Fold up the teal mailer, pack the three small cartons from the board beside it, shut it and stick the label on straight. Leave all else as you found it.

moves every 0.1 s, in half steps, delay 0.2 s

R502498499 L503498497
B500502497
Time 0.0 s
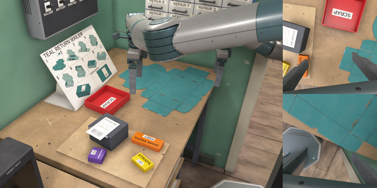C533 R601675556500600500516500599128e681631543 L499649496500600500516500599128e521564416

B499509487
B498518474
B497526462
B496534451
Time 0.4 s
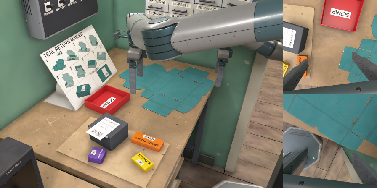C533 R604675555500600499520501598128e684631538 L501649499500600499520500598128e519564417

B496541441
B496546433
B496550427
B496552423
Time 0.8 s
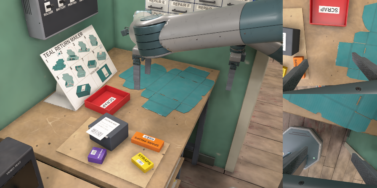C533 R619675543500600500536500593128e696631515 L508649506500600500536500593128e512564422

B496554421
R500498497 B496553422
B496551425
B496547430
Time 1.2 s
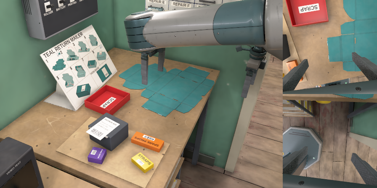C533 R637675526500600500556500583128e705631480 L520649515500600500556500583128e506564433

B496543437
L500498500 B496537446
B497529457
B498521469
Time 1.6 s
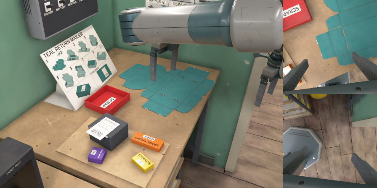C533 R649675507500600500572500570128e706631451 L532649519500600500572500570128e502564442

B498512482
hold
hold
hold
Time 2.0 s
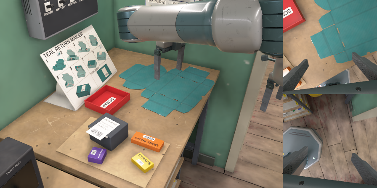C533 R651675502500600500575500566128e706631442 L535649520500600500575500566128e501564445

hold
hold
hold
R461490531510494502487 L473504521509494511472
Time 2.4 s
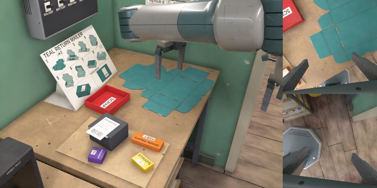C533 R651675503500600500575500566128e706631442 L535649521500600500575500566128e501564445

R423482567518490505473 L449510548517488522460
R392476595525486507500 L427516569522482531464
R381472604528486507486 L418520577525482534460
R377472605531484508500 L415518579529482536472e530504522
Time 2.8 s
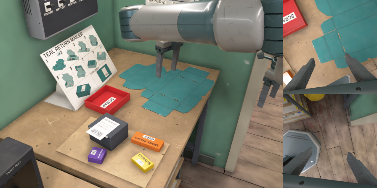C533 R640673513497600509571496570088e700634449 L527651528488599507570503571056e503564446

R377470605531484508487 L416518577530482535466e534506526
R376470604531484508500 L416516577533482535500
R377470605531484508487 L419516574532482533486
R377470605531484505500 L429514565529486527500
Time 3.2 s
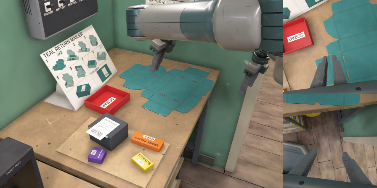C533 R620669531493597525565486574062e688637464 L514654541469593521562503579000e508565450

R378470607531484505486 L446510550524488521500
R378470607531484505500 L465504530516494515500
R377470605532486504487 L483500515
R377470605532486504500
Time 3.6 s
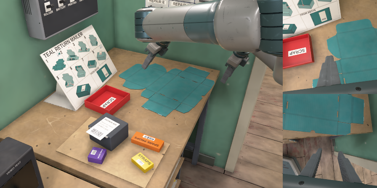C533 R603665547489592537560476577047e675636477 L506656549458586528557501582000e513568453

R376470604532486504486
R377470605532486504500
R377470605532486504488
R377470605534486502500
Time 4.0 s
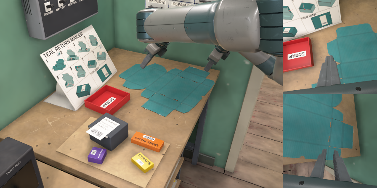C533 R583661564485584552554463576020e662634488 L505656550456585530556500583000e514569453

R380470603533486501494
R396474588530488501500
R418478567523492501500
R449486539514494501500
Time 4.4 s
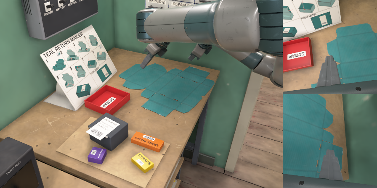C533 R564656582481574564549450572000e648629497 L505656550456585530556500583000e514569453

hold
hold
hold
hold
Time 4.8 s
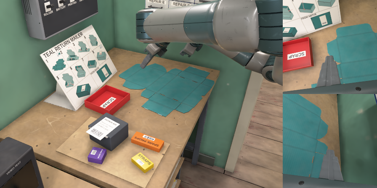C533 R557655587479570568547446570000e644627500 L505656550456585530556500583000e514569453

hold
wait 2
R500496494 L502496493
hold
hold
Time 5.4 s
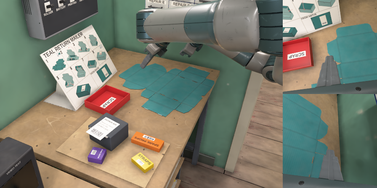C533 R557655587479570568547446570000e644627500 L505656550456585530556500583000e514569453

hold
hold
R500498497
R500506497e493508498 L499506496e505508503
R500520497e493522498 L499520496e505522503
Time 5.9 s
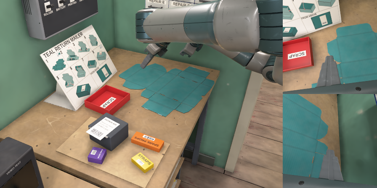C533 R557655587479570568547446570000e644627499 L505656550456585530557500582000e513569453

R502538496e493538498 L500538497e507540505
R500556497e496550498 L500556497e510556505
R500562497e496554498 L500564497e511564504
R500560497e496554501 L502560496e508562503
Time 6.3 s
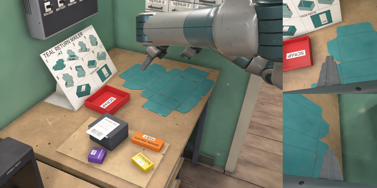C533 R558662587479570568547446570000e644632499 L505663550456585530556500583000e514573453

R500554497e496554501 L502556496e507560502
R500552497e496554501 L502552496e505560503
R500552497e494554502 L500552497e505560503
R500552497e495554504 L500552497e504558502
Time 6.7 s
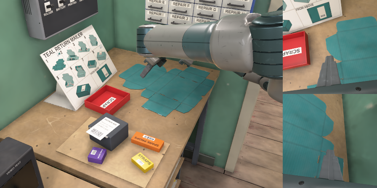C533 R558670587479570568547446570000e644641498 L505672550456585530556500583000e514583453

R500550497e495554504 L500550497e504556502
R500542497e494552505 L500542497e500552503
R500528497e494540505 L499528496e498538501
hold
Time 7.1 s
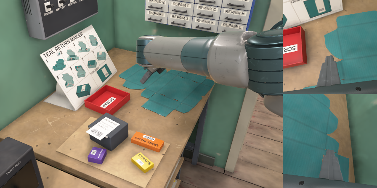C533 R558680587479570568547446570000e644650499 L505681550456585530557500583000e514592453

hold
R500498497
hold
hold
hold
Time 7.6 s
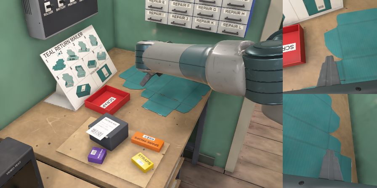C533 R558681587479570568547446570000e644653499 L505682550456585530556500583000e513594453

Re505492517
Re517480538
Re529470557
Re532460567
Re532456570
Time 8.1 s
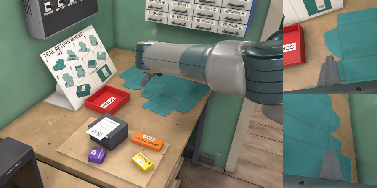C533 R557681587479570569547446570000e646651503 L505682550456585530556500583000e513594453

Re529452570
R500498497e525450571 L500498497
Re520452562
hold
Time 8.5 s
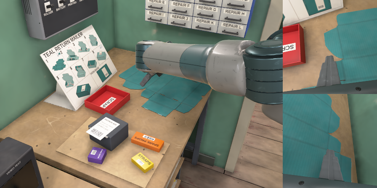C533 R557681587479569569547446569000e652644514 L505682550456585530556500583000e513594453

R502498499
hold
hold
hold
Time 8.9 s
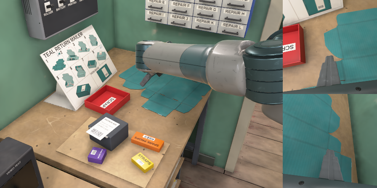C533 R558681587479570568547446570000e654640519 L505682550456585530556500583000e513594453

R476502540 L494504500
R453504583 L489510502
R433508620 L484516506502498499500
R428510627498502501500e386438534 L483518507
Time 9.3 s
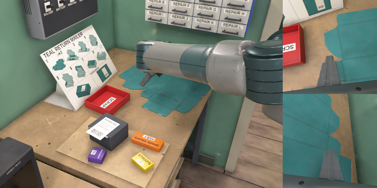C533 R555682592479570568547446570000e650639520 L504683550456585530557500582000e514595453

R437516611 L483518507
R452520582 L484518506
R473528548 L489522502
R487532522 L494530500
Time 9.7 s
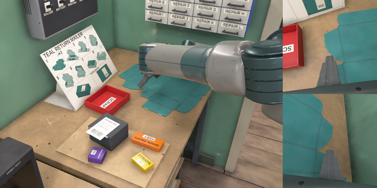C533 R544686613479570568548447570000e634630525 L501687552457585530556500583000e516597454

R495536504 L497536497
R499536498 L500536497
R500526497 L500524497
hold
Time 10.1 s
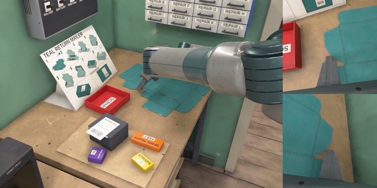C533 R543692615479570568548447570000e629629524 L500693553456585530556500583000e520601454

hold
hold
R495504483490500504500 L512506505
R492500467484500509500 L522502513
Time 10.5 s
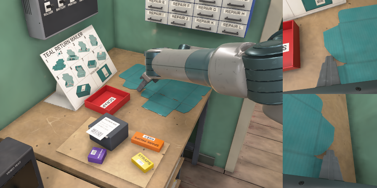C533 R543692615479570569548446569000e628629524 L500693553456585530556499583000e521601455

R494500457481500511500 L524502509500502500500
R499500456479502513500 L520502498502506499500
R506500452476506515500 L508502479502510499500
R511502443472510519500 L501502462500512497500e440494465
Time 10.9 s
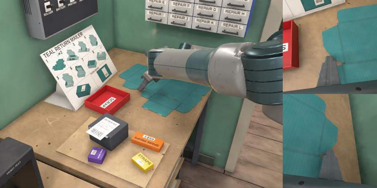C533 R542692610475574563551455573000e631631524 L502693553455584530556501583000e523601456

R514502434469512522500 L496502447499512496500e431494457
R516504430467512523500 L491502438497512497500e429490453
R515504429467512523500 L487502440499512498500e435494453
R515504429469512522500 L485502441499512498500e439492455
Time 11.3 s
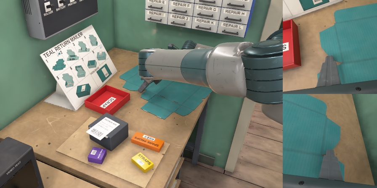C533 R544692601469579552560473576000e638635522 L502693548458584533562500579000e512600450

R516504427475512520500 L487502442499512498500
R513502430482512516500 L488502444497512500500
R513502438489510509500 L491502450497510500500
R509500450494508502500 L493502458
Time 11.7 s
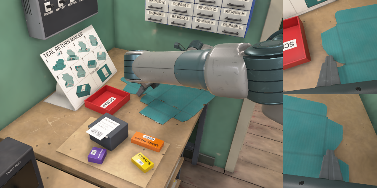C533 R546692590463582543567492574000e645640519 L500693540461584537567498574000e502599442

R506500468497506500500 L495502473497504500500
R505496485 L496498480
R515476511500500503500 L494478468493494498500
R531456532502500506500 L489460448491490492500
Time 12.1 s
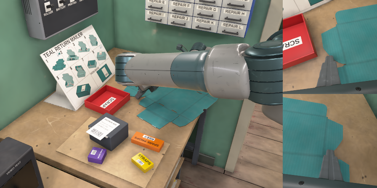C533 R547693584463583542570495571000e647642516 L499693535462584538570499572000e497598438

R563454538506510513500 L490456421488490486500e449462460
R591468532510522518500 L491472402484494482500e443466447
R597486519511526519500 L494488402483496480500
R583492513510524518500 L497496418485498483500
